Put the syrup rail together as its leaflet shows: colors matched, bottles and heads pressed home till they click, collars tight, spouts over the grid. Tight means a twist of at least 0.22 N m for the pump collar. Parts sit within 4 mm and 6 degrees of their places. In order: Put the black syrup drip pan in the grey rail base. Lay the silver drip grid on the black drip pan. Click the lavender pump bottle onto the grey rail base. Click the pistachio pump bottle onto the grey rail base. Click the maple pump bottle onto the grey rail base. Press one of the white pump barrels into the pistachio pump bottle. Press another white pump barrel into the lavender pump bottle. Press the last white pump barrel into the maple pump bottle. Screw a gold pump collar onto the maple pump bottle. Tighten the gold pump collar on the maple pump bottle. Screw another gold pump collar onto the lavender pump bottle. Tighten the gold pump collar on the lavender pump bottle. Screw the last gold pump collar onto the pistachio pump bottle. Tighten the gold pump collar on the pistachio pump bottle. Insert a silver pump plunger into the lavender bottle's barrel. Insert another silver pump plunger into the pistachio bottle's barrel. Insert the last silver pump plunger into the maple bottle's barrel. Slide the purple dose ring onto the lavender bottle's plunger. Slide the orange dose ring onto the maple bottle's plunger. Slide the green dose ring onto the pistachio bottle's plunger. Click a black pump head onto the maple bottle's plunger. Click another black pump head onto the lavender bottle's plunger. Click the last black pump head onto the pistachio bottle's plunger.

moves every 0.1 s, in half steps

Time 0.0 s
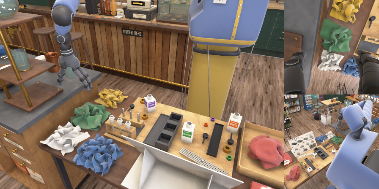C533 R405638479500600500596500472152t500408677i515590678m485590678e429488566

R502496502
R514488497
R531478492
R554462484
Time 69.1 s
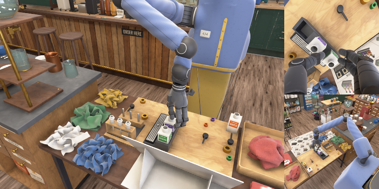C533 R541660432499600497533497406040t500468677i515530678m485531678e478533513

R626498534502502500500e547506457
R630498535502502500500e553506454
R627498536502504500500e553506456
R626496534e559506455
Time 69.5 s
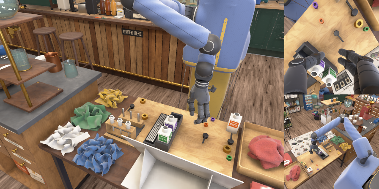C533 R567660440499600498531498405040t500468677i515530678m485531678e490533504

R626496534502502498500e563506454
R629496535502502498500e569508453
R627496536502504498500e573510454
R627498536e577510455
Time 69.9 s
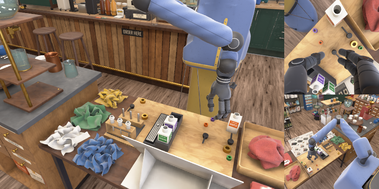C533 R593660447499600499529499404040t500468677i515530678m485531678e505533494

R624498534502502500500e580508457
R616498532502502500500e578514459
R596498527e564510470
R571498522500502498500
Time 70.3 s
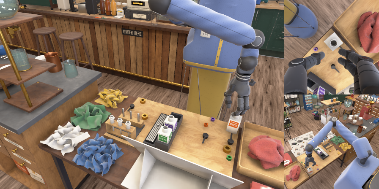C533 R617660453499600500527500404040t500468677i515530678m485531678e522534486

R545496514
R528496507
R513498504
hold
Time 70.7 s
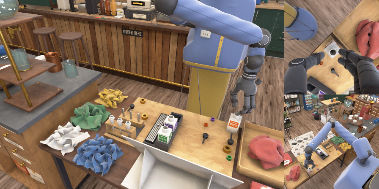C533 R623659455500600499527499404040t500468677i515530678m485531678e527535484

hold
hold
hold
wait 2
R500512500
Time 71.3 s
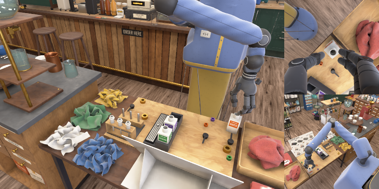C533 R623659455500600499527499404040t500468677i515530678m485531678e526535484

R500526498502500502500
R500532498
R500530500
R502528502
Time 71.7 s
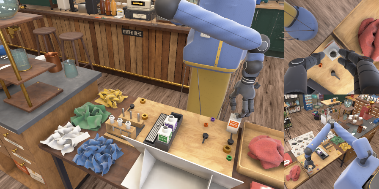C533 R623666455500600501527501404040t500468677i515530678m485531678e527539483

R502524502t500505499i500496500m500496500e501518494
R502514502t500506499e502506498
R502506502t500506500i500496500m500495500
R502502502t500504500i500496500m500495500
